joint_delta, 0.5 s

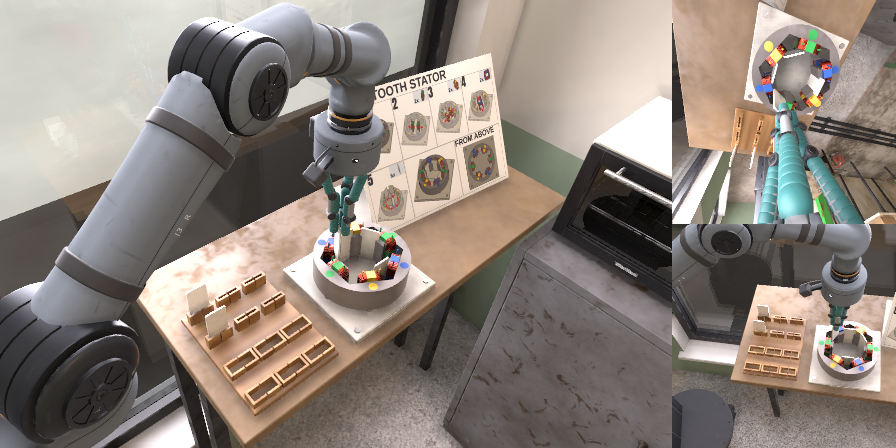R joints 11 -9 48 65 -23 80 -67, 679 -47 157, 0 0 -100, 68 -74 0, 7. Torso joints 916. Base. Camera 125 -336 727, 65 35 -67, 52 -85 6

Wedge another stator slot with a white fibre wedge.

R500504518477500510491493 B500500500
